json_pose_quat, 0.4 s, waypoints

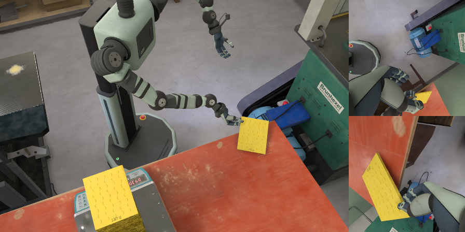R 623 39 30, 98 18 0, 2 -11 -99, 0, tips 15 33 104, 17 46 105, 4 42 105, -11 39 101. L 446 304 225, 89 -41 -18, 16 -7 98, 59, tips 13 -3 104, 18 -75 106, 3 -75 105, -11 -75 102. Camera 666 -886 1352, -23 51 -83, 91 41 0
{"right": {"position": [0.623, 0.039, 0.030], "rotation": [0.517, -0.569, 0.420, -0.482], "gripper": 0.000, "thumb": [0.015, 0.033, 0.104], "index": [0.017, 0.046, 0.105], "middle": [0.004, 0.042, 0.105], "ring": [-0.011, 0.039, 0.101]}, "left": {"position": [0.446, 0.304, 0.225], "rotation": [0.541, 0.646, 0.414, 0.344], "gripper": 0.059, "thumb": [0.013, -0.003, 0.104], "index": [0.018, -0.075, 0.106], "middle": [0.003, -0.075, 0.105], "ring": [-0.011, -0.075, 0.102]}}

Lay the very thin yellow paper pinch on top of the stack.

{"right": {"position": [0.623, 0.039, 0.035], "thumb": [0.019, 0.073, 0.076], "index": [0.016, 0.022, 0.091], "middle": [0.004, 0.029, 0.097], "ring": [-0.009, 0.035, 0.100]}, "left": {"gripper": 0.060, "middle": [0.003, -0.076, 0.105]}}
